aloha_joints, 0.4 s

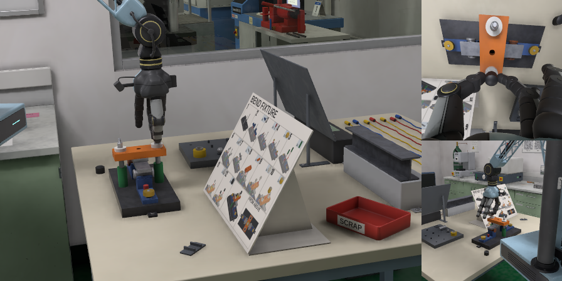R joints 23 25 31 116 -18 43 -92, 624 26 168, 0 0 -100, -36 93 0, 20, tips 0 -23 175, 30 108 169, 0 20 177, -30 103 173. Torso joints 474. Base. Camera 1010 -1709 642, -13 95 -27, 99 12 -4
[0.403, 0.433, 0.540, 2.032, -0.313, 0.758, -1.614, 0.13, 0.000, -0.023, 0.175, 0.030, 0.108, 0.169, 0.000, 0.020, 0.177, -0.030, 0.103, 0.173, 0.474, 0.000, 0.000, 0.000]

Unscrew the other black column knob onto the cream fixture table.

[0.447, 0.407, 0.546, 2.049, -0.296, 0.762, -1.659, 0.16, 0.000, -0.025, 0.174, 0.030, 0.113, 0.166, 0.000, 0.022, 0.177, -0.030, 0.108, 0.170, 0.474, 0.000, 0.000, 0.000]
